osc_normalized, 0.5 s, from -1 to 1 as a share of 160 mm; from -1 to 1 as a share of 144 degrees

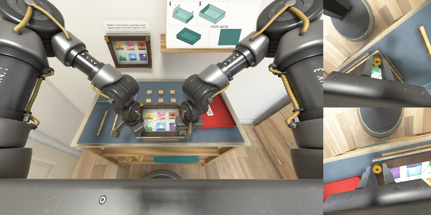R 362 -118 77, 0 0 -100, -2 100 0, 30. L 360 126 78, 0 0 -100, 76 65 0, 22. Base. Head 0 53. Camera 125 0 596, 61 0 -79, 0 -100 0

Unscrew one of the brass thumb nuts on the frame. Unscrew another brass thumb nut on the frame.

[-0.002, 0.001, 0.001, 0.000, 0.000, -0.021, 0.41, 0.002, 0.000, 0.001, 0.000, 0.000, -0.019, 0.32, 0.000, 0.000, 0.000, 0.000, 0.000]
